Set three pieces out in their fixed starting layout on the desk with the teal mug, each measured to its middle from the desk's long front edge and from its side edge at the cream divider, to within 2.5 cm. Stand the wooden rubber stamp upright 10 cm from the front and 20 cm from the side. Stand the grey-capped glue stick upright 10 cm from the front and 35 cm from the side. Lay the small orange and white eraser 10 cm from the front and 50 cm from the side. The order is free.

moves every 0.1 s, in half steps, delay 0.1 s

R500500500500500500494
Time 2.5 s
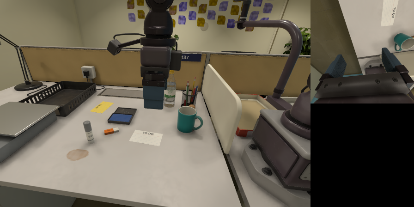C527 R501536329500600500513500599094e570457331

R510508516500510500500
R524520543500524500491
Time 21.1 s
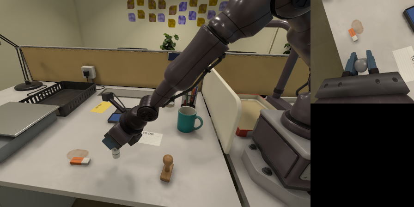C527 R468579338437574523535500594024e543486311

hold
hold
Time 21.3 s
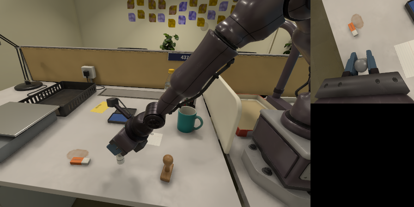C527 R470581335438574524536500593024e544486308

hold
R501516498
R501530498
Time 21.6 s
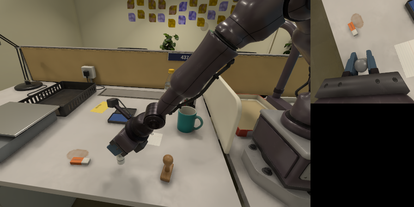C527 R470582335438574524536500593024e544487308

R500530500
R500522500
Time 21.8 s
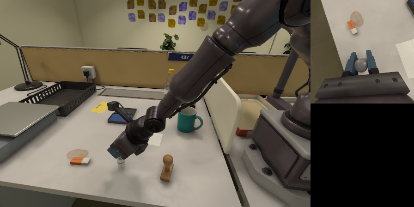C527 R470585335438574524536500593024e543489307

R500512500
R500504500500500500523
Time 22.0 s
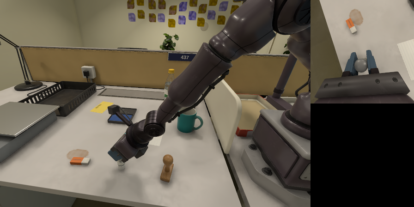C527 R470587335438574524536500593024e542491307

hold
hold
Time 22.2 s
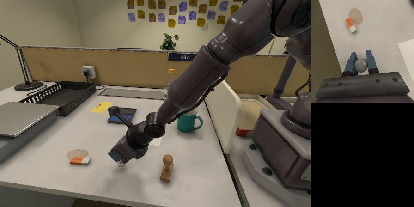C527 R470588335438574524536500593025e542491307

R500500500
hold
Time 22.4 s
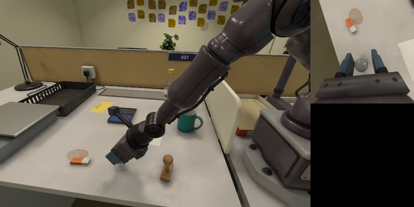C527 R470588335438574524536500593047e542491307

hold
hold
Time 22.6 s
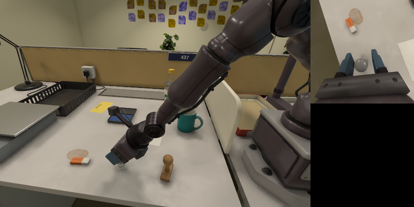C527 R470588335438574524536500593047e542491307

hold
R505484497
R512464495
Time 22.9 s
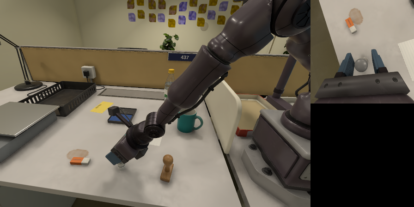C527 R470588335438574524536500593047e542491307

R519444493
R523432492500500500540
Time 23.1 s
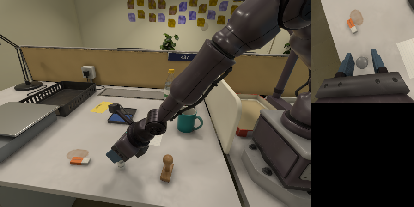C527 R472584335438574524536500593047e544488307

R528420490500500500540
R531414488500500500540
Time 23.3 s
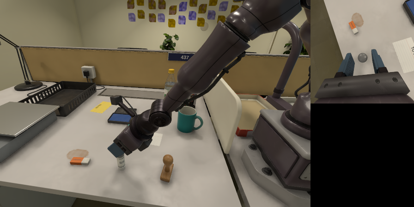C527 R474577334437574524536500593048e548482306

R529420488500502500524
R524436491
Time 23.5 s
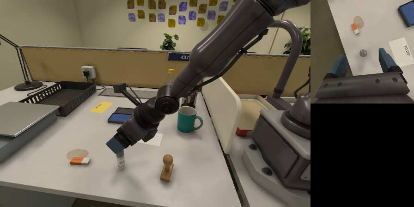C527 R478567333437574523535500593088e555475305

R514464494
hold
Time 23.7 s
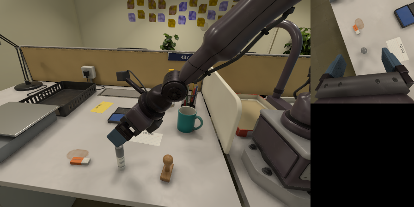C527 R480560331437574524536500593094e561470304

hold
hold
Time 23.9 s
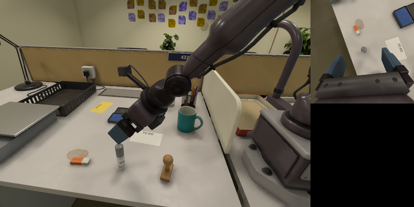C527 R481558331438574524536500593094e562469303

hold
hold
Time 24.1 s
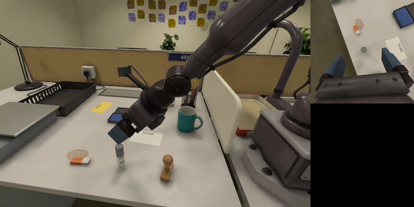C527 R481559331438574524536500593094e562469303

hold
hold
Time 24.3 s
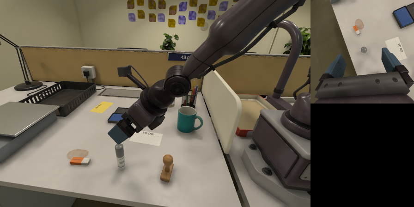C527 R481559331438574524536500593094e562469303

hold
hold
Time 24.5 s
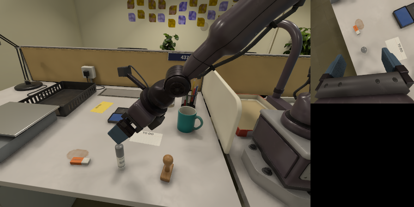C527 R481559331438574524536500593094e562469303

done
